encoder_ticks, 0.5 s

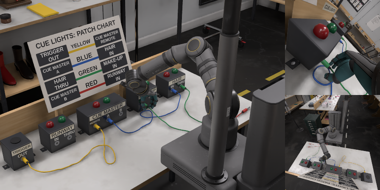R joints 33 63 52 92 93 -79 -38, 519 -58 42, 4 3 -100, 0 -100 -3, 26, tips 12 21 104, 18 59 105, 3 59 105. Torso joints 577. Base. Camera -754 1072 1120, 65 -56 -51, -65 -76 0
2419,2770,2635,3098,3112,1145,1616,26,12,21,104,18,59,105,3,59,105,577,0,0,2048

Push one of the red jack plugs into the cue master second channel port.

2471,2699,2667,3187,3145,1138,1634,27,12,20,104,18,58,105,4,58,105,577,0,0,2048
